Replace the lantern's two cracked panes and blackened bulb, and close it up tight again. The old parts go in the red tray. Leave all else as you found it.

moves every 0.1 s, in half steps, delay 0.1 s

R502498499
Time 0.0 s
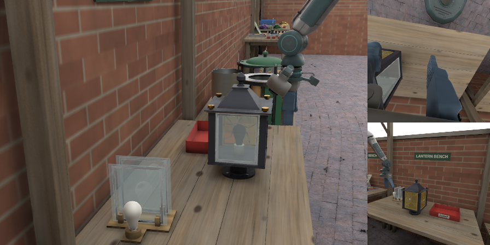C517 R581601559501600500464500407090e634464527

E510494
E535480
E568461
E596446
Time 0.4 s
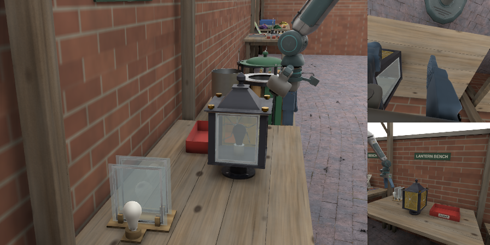C517 R581601559501600500464500407090e634464527

E606440
E595446
E565463
hold
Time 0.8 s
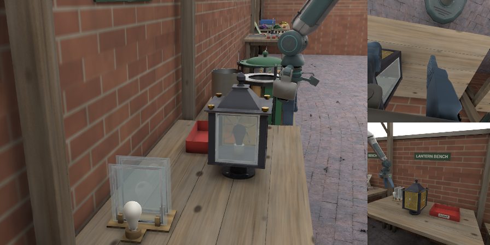C517 R581601559501600500464500407090e634464527

hold
hold
hold
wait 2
R501480508
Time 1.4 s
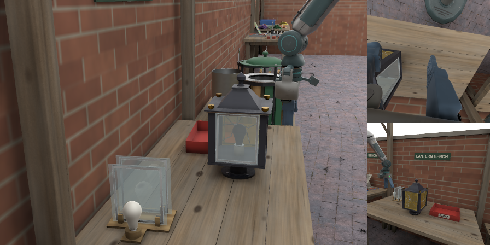C517 R581601559501600500464500407090e634464527

R498460522
R495434547501502502500
R494422567500504500500
R492410583500506500500
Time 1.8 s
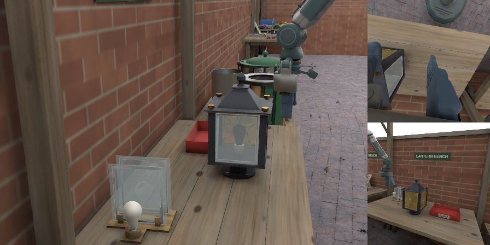C517 R580592565500600500463500407090e638462527

R490410588500508500500
R489408593502508499500
R491410594502508499500
R490410595502506499500
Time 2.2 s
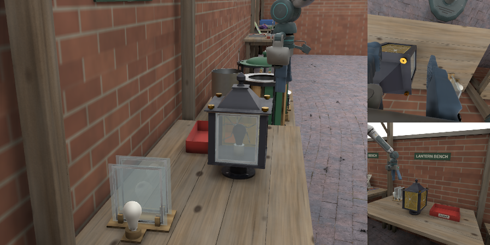C517 R578574584500600500459500409090e641462532

R489412595500506500500
R490414598500506500500
R489416599503506501500
R488418600503506501500
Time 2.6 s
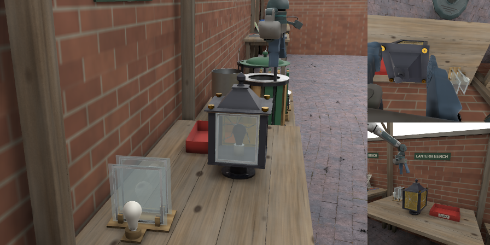C517 R575557604500600499455499411090e639466540

R486420600502506499500
R487422591
R489426576502504499500
R495436549
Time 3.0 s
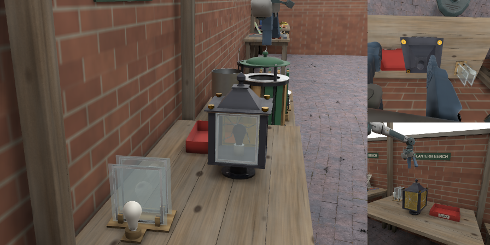C517 R572541624500600499452500413090e633476552

R497452523
R499472505
hold
hold
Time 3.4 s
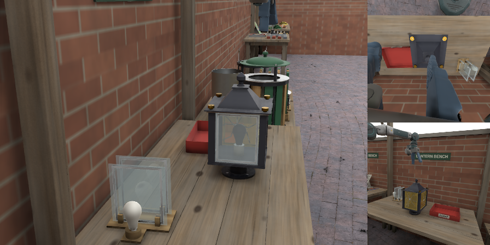C517 R571533629500600500451500413090e631479556

hold
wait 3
R501496495
R502494492
hold
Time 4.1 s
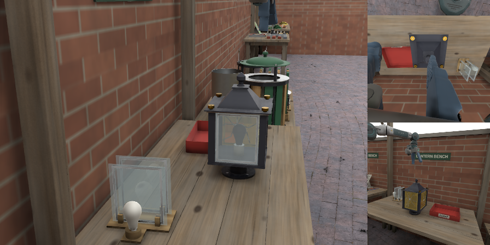C517 R571533629500600500451500413090e632479556

hold
hold
hold
B506497500
B517492500
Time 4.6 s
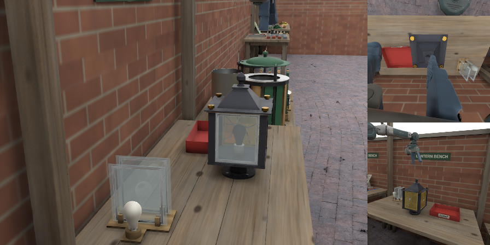C517 R571533629500600500451500413090e631479556

B531485501
B543479501
B552475501
B557474500
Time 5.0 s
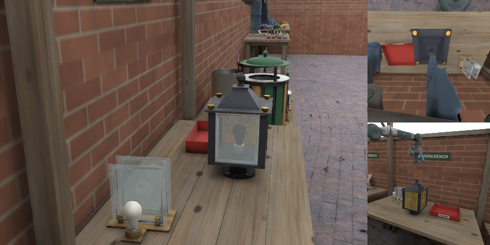C517 R561533639500600500451501413090e619479569

B556474501
B550476501
B540481501
R508494493501500502500 B528487500
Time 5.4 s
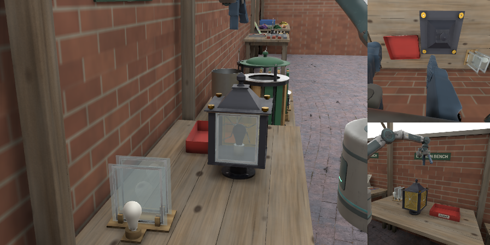C517 R544533657501600500451500413090e604478584

B513494500
hold
hold
hold
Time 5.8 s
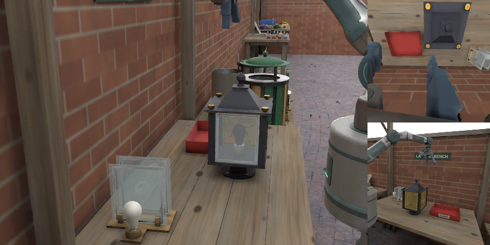C517 R540533660500600500451500413090e602478586

hold
hold
hold
hold
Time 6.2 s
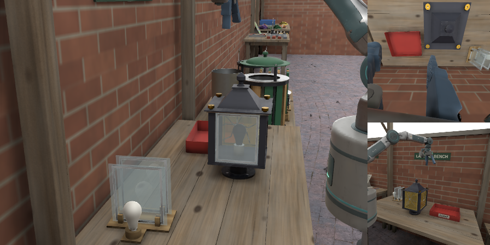C517 R540533660500600500451500413090e601479587

hold
hold
hold
R515486494500506500460
R532476491500514500460
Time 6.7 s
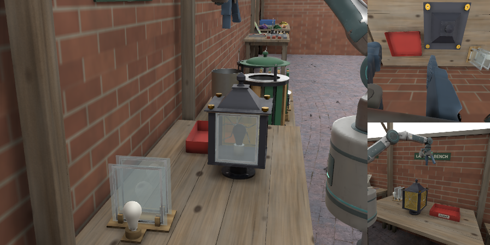C517 R540533660500600500451500413090e602478587

R557478490500540500460
R571496489500566500460
R570520490500588500470
R559540492500600500500
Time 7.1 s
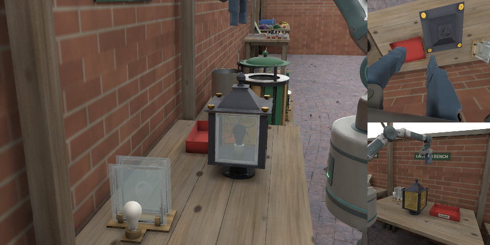C517 R552531659500600500425500434042e610471582

R545558493500606500500
R538566496500606500500
R533568494500606500500
R533570495500606500500
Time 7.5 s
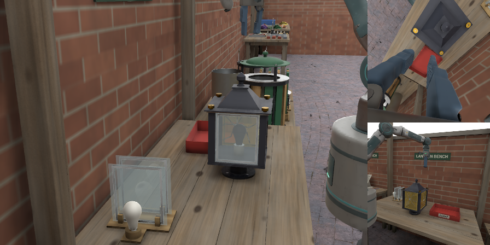C517 R561543659500600500400500501034e614468580

R532572495500606500500
R534572494501606502500
R535572493501606502500
R538570493500606500500
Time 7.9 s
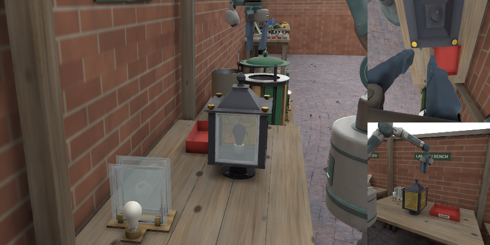C517 R567558658500600500427500569034e616467580

R541572493500606500500
R542574492500606500500
R546574491500606500500
R544572491500604500500
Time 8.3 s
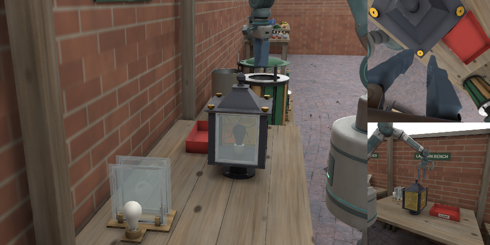C517 R575574657500600500493500600034e618468583

R544576493500594500500
R541574493500576500500
R529560493500546500500
R518542495503522501500
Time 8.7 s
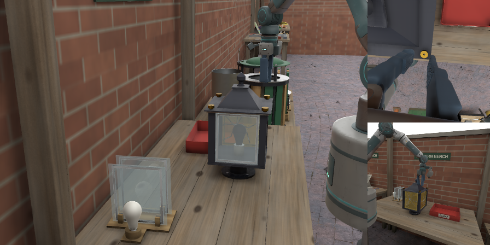C517 R583589656500600499551501586034e619471587

R507520496
hold
R501496497
hold
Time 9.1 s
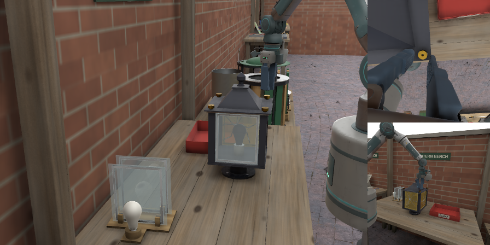C517 R585594656500600500556500583034e619471587

hold
hold
R498510497500490500500
R496524498500480500500
R496534498499482498500
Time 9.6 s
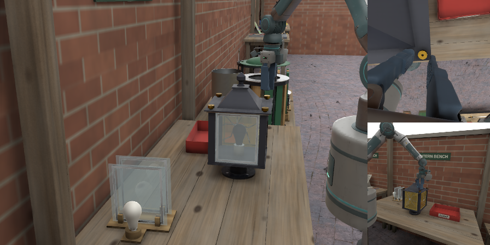C517 R584594656500600500554500584034e619471588

R498534497500490500500
R499528494500496500500
R500518491
R501508493
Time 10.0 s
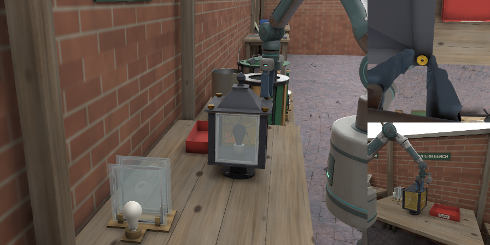C517 R584602655500600500546500589034e616475591

hold
hold
R501496497500500500485
hold
hold
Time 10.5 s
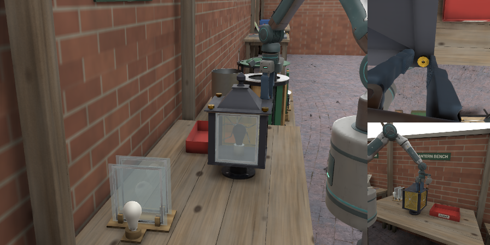C517 R583603655500600500546500589034e616475591

hold
hold
hold
R501498497501500502494
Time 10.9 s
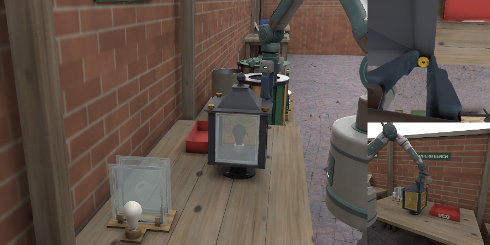C517 R583603655501600500546500589023e616475591

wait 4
R502498499
hold
hold
R500498500500472500500
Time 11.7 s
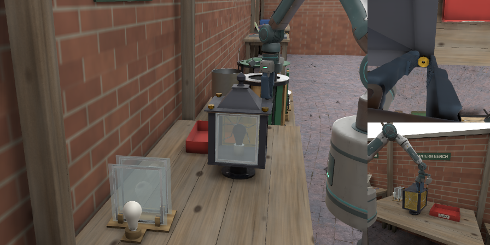C517 R583603655500600500546500589023e616475591

R497498499500442500500
R493498499500412500500
R491498499500394500500
R492498497500386498500
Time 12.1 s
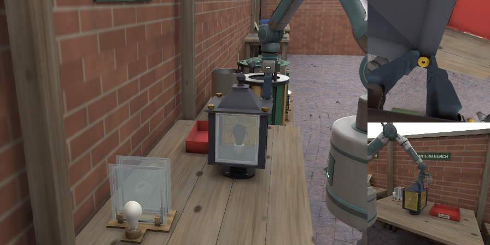C517 R582603655500600500504500600023e616475592

R490498495500384498500
R490498491500384500500
R491498491502382501500
R493498489500384500500
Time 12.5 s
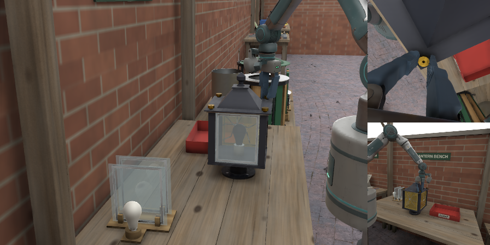C517 R580603654501600500430501571022e614475591

R495498488500384500500
R497498486500384500500
R500498485500382500500
R503498486500384500500
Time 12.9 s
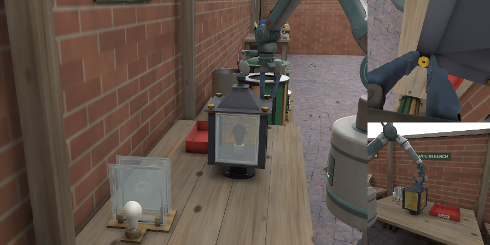C517 R579603652500600500400500498022e614474590

R506498487500384500500
R508498488501384498500
R509498489501382498500
R511498491501384499500
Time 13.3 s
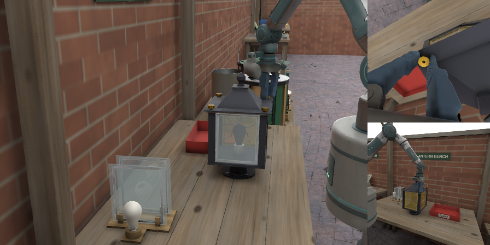C517 R580603650500600500433500426022e615473589

R512498493502384499500
R514498496502384499500
R514498499502382500500
R514498502502384500500
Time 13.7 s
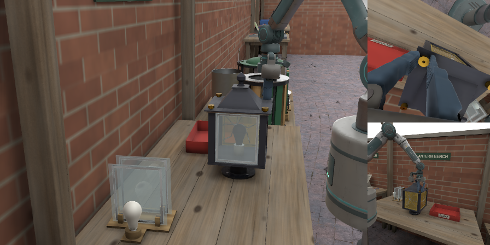C517 R582602650500600499498499400022e616473589

R514498503502384498500
R511498505503384499500
R510498507503384499500
R508498509503384500500
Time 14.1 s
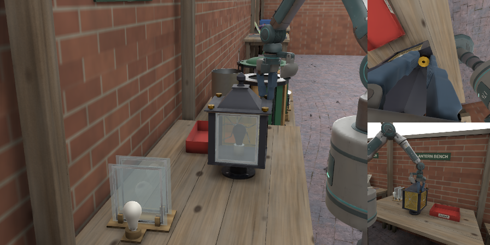C517 R584602650500600499572499430022e617473589

R507498510503386501500
R504498509503400501500
R501498508502422500510
R502498504502456500500
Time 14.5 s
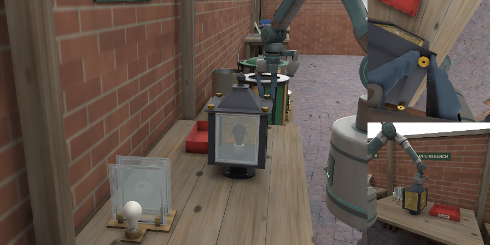C517 R585602652500600499600500507022e617474590

hold
hold
R501496496502504500500
R503496493502528500500
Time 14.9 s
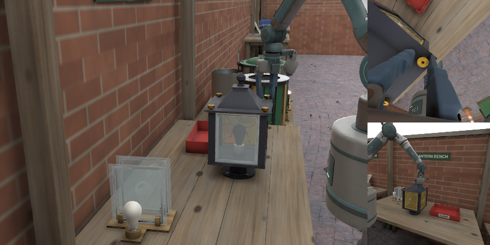C517 R585603653500600499598500520032e617474590

R506496491500560500500
R504498486500592502500
R500498486500612502500
R495496483500622500500
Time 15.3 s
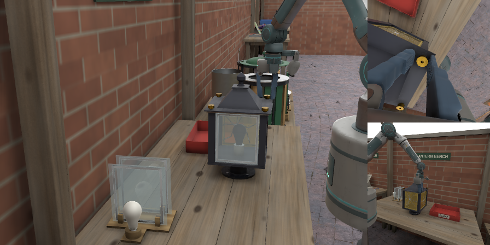C517 R586603652500600500596500473033e618472589

R491496484500624500500
R489498488498624501500
R487498491499624501500
R485498494499626502500
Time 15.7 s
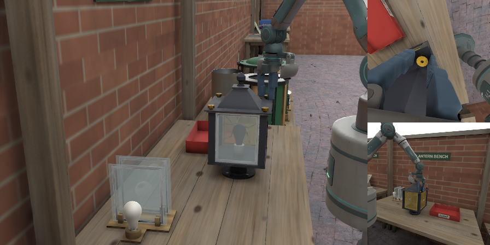C517 R584602649500600500542500409033e617472588

R484496497500626500500
R486496501500624502500
R486498504498624502500
R489498506499624503500
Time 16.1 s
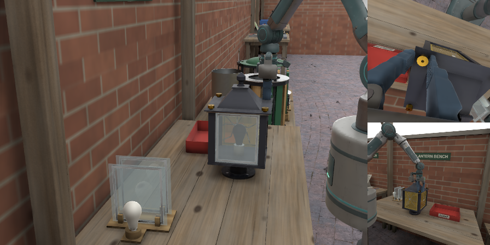C517 R580602649500600500457500409033e615473588

R491498508500624500500
R494496511500624500500
R497498512499624502500
R501496513499626502500
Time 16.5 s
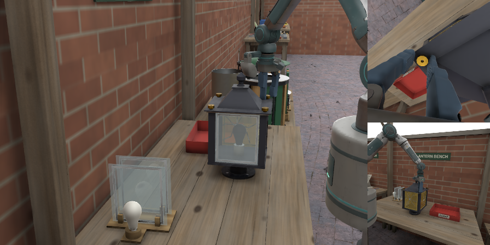C517 R579602652500600500403500474033e614474590

R504496513500626500500
R507496512500624500500
R509498510500624500500
R511498508501624502500
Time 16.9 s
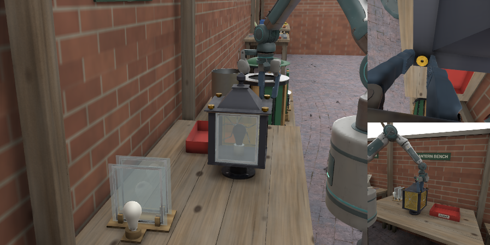C517 R579602655500600499418501558033e614476592

R515498505501624501500
R516496502500624500500
R518496499500624500500
R517498497500624500500
